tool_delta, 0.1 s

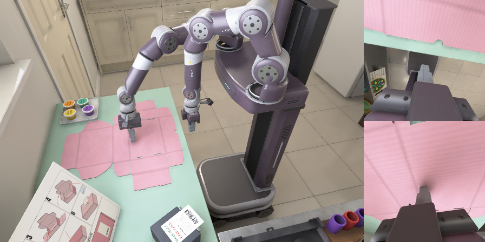R -253 815 765, -1 98 -18, 97 5 22, 0. L 20 808 814, -1 100 1, -21 -1 98, 0. Base. Camera 833, -2 68 73, 100 3 0

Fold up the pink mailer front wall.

R500509503499500500501 L500499500 B500500500
